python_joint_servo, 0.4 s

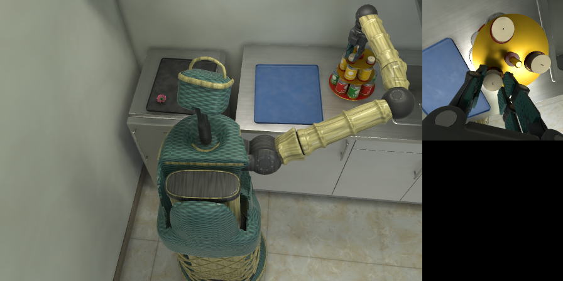R joints 153 68 28 89 -70 -90 51, 673 -655 247, 0 1 -100, -67 -74 0, 32. Torso joints 655. Base. Camera -721 -163 1602, 54 10 -83, 7 -99 -8
arm.servo_j([2.676, 1.183, 0.489, 1.550, -1.221, -1.572, 0.891])
arm.gripper.move(0.032)
torso.move(0.655)
base.move(0.000, 0.000, 0.000)

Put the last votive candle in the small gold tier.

arm.servo_j([2.660, 1.198, 0.496, 1.558, -1.237, -1.563, 0.894])
arm.gripper.move(0.000)
